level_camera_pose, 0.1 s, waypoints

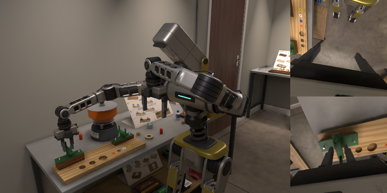R -438 646 1111, 1 100 0, 75 -1 66, 33. L 29 380 950, 0 100 0, 67 0 -74, 110. Base. Camera 773, -1 31 95, 100 3 0
R391662528501600500575499566033 L507595488500600500567500426110 B500500500

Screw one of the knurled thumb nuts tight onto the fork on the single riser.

R391651528501600499575500566033
